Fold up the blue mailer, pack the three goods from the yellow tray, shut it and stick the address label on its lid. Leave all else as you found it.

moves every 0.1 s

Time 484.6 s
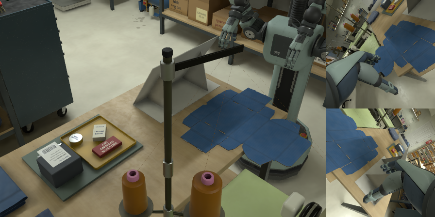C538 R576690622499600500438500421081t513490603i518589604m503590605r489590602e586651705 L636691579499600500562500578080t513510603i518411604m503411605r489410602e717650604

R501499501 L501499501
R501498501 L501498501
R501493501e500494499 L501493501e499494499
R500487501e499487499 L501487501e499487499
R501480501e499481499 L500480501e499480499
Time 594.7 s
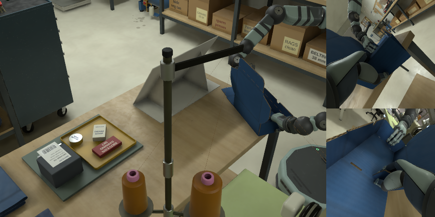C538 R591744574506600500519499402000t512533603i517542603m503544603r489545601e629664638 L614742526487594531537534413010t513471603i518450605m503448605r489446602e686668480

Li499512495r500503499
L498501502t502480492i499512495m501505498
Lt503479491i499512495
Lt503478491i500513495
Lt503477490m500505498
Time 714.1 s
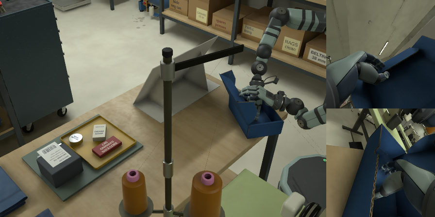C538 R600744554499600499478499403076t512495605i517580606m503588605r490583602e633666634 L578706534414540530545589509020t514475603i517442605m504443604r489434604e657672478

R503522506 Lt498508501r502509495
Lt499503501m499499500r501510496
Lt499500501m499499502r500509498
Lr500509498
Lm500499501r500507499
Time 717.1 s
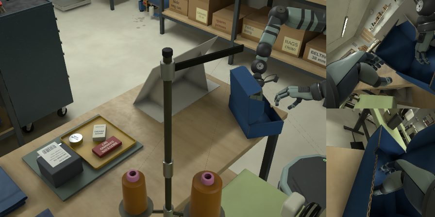C538 R600742555500600501478501402059t513508606i517576607m503585606r490583602e633664635 L613700512464592515589539475040t512487605i518434605m503434605r490433602e699628460

R500467501t499489498i500507498m500498499 L530507490488498487500t500501500i500499500m500499500r500499500
R501458501 L531509491491501485500t500504500i500497500m500497500r500497500
R502459502500501500500m500499500e505481506 L528510492494502485500t500506500i500494500m500494500r500494500
R501475502 L516506496497502491500t500509500i500491500m500491500r500491500
L505503499t501509500i500491500m500491500r500491500
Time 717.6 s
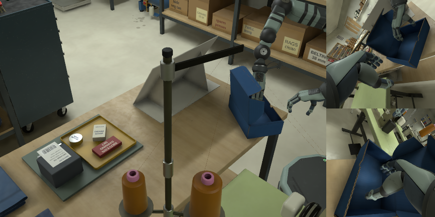C538 R601725556500600500477500403074t512497604i517583605m503583605r490583602e636655638 L626704508484599504594517471057t512495605i518425605m503425605r489425602e704619465

hold
Lt500503500
hold
L502499501
hold
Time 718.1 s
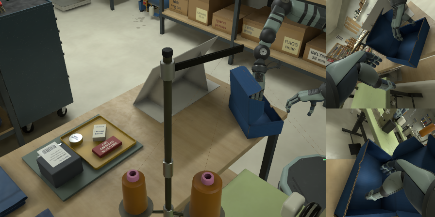C538 R601725556500600500477500403074t512496604i517583605m503583605r490583602e636655638 L626704508484599504594517471066t512500605i518421605m503421605r489421602e704619465

R502498502 L502500500500500499500t500502500i500498500m500498500r500498500
R505492507500504500500 L508502499499501496500t500503500i500497500m500497500r500497500
R508486513499508500500 L516505497497502492500t500502500i500498500m500498500r500498500
R511482516499510500500 L522506497497502489500t500504500i500496500m500496500r500496500
R512482519500511500500 L521505497497502489500i500497500
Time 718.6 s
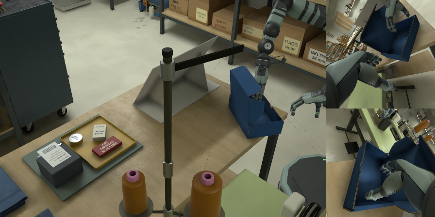C538 R604720561500600499466499406074t512496604i517583605m503583605r490583602e638652644 L632706506496600501595504468075t512505605i518417605m503417605r489417602e706618466

R514481526500513500500 L513503498
R517482535500516500500
R518484542500518500500 L501500500500500499500
R518486545501519499500 L501499501
R518487546501519499500e526500535
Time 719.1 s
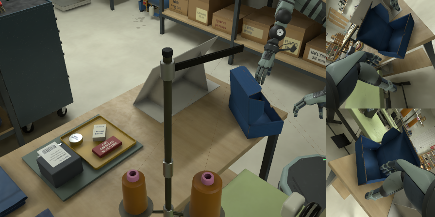C538 R612712581500600500439500421074t512496604i517583605m503583605r490583602e649647661 L634707506500600500594500467077t512506605i518416605m503416605r489415602e707617467

R518488546500519500500
R517488546500519500500
R516488542501517500500
R511492527501511499500
hold
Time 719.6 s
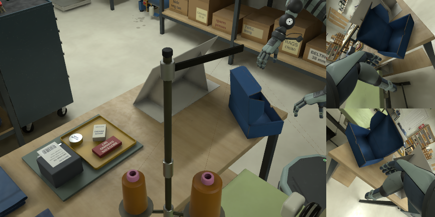C538 R620707599500600499420499439074t512496604i517583605m503583605r490583602e664649676 L635706506500600500594500467077t512506605i518416605m503416605r489415602e707617467

hold
hold
hold
hold
L502500500
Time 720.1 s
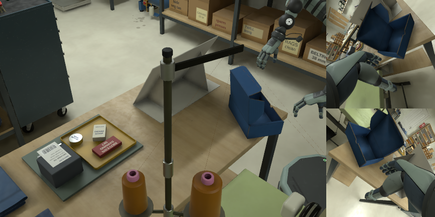C538 R619707599500600500420500440074t512496604i517583605m503583605r490583602e664648676 L634707506500600500594500467077t512506605i518416605m503416605r489415602e707617467

hold
R501500499
hold
L502500500
hold
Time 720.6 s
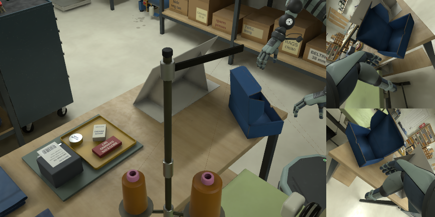C538 R619707599500600500420500440074t512496604i517583605m503583605r490583602e663648676 L635707505500600500594500467077t512506605i518416605m503416605r489415602e707617467

B500499501
L501499500 B500495502
B501490504
B501484507
B502479509
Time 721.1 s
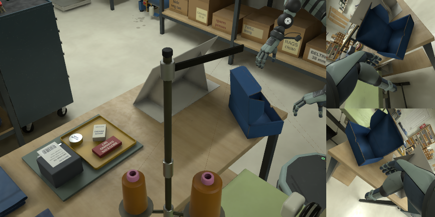C538 R618707602500600500421500438074t512496604i517583605m503583605r490583602e661648679 L635707508500600500595500469077t512506605i518416605m503416605r489415602e707617470

B502473512
B503468514
B503463516
B503459518
B504454520
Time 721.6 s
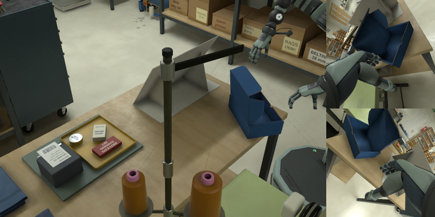C538 R612707613500600500425500434074t512496604i517583605m503583605r490583602e651648692 L633707521500600500597500474077t512506605i518416605m503416605r489415602e708617485

B504450522
B505446523
B505442525
B506438527
B506436528
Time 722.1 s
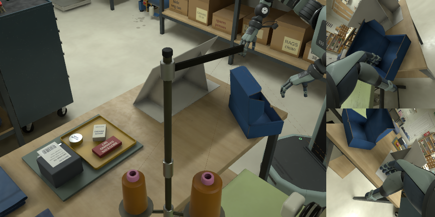C538 R600707631500600500431500428074t512496604i517583605m503583605r490583602e633648712 L630707541500600500598500483077t512506605i518416605m503416605r489415602e708617512

B506433529
B506431530
B507429531
R501499501 B507427532
B507426533
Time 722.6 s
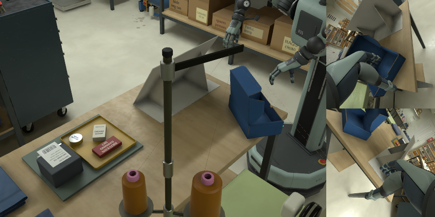C538 R584707652500600500440500420074t512496604i517583605m503583605r490583602e608648735 L624707566500600500600500494077t512506605i518416605m503416605r489415602e704617544

B507425533
B507425532
B507425532
B507426533
B508427532
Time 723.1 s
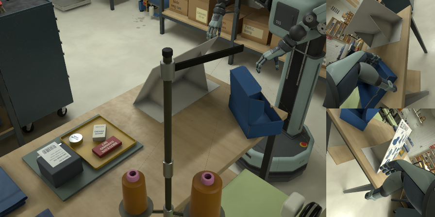C538 R565707672500600500449500414074t512496604i517583605m503583605r490583602e579648757 L614707591500600500600500506077t512506605i518416605m503416605r489415602e697617579

B507429531
B507430530
B506432530
B506434529
B506438528
